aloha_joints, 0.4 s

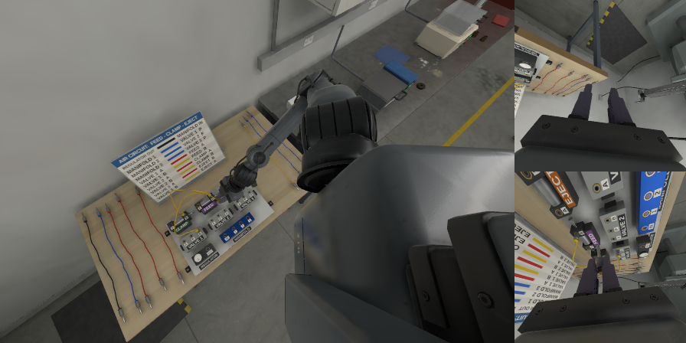R joints -23 60 -30 124 -8 -38 43, 325 -252 186, 52 22 -83, -50 86 -8, 13. L joints -48 27 -8 130 10 -38 7, 301 277 216, 68 -1 -73, 18 97 16, 31. Torso joints 736. Base. Head -87 67. Camera 163 -58 965, 2 -39 -92, -100 -5 0
[-0.844, 0.473, -0.136, 2.269, 0.176, -0.661, 0.114, 0.33, -0.396, 1.052, -0.532, 2.156, -0.145, -0.671, 0.744, 0.14, 0.736, 0.000, 0.000, 0.000, -1.519, 1.173]

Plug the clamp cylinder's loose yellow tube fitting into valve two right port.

[-0.844, 0.473, -0.137, 2.268, 0.177, -0.660, 0.113, 0.33, -0.407, 0.894, -0.602, 1.962, -0.004, -0.478, 0.628, 0.00, 0.736, 0.000, 0.000, 0.000, -1.519, 1.173]
